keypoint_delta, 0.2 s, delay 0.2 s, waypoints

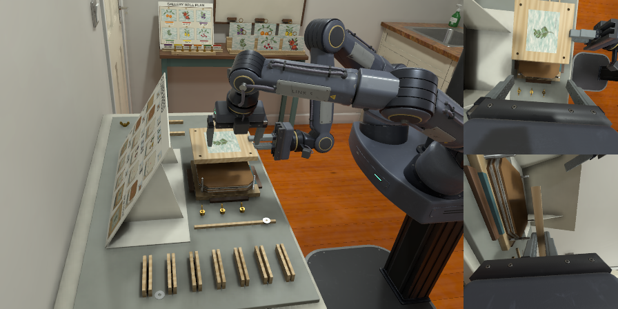R 98 557 961, -98 0 -18, 0 -100 0, 15. L 36 460 800, -6 93 37, 98 0 17, 110. Base. Camera 656, 4 53 85, 100 -7 0

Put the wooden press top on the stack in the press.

R510507449501482500501511500 L500500500 B499500500
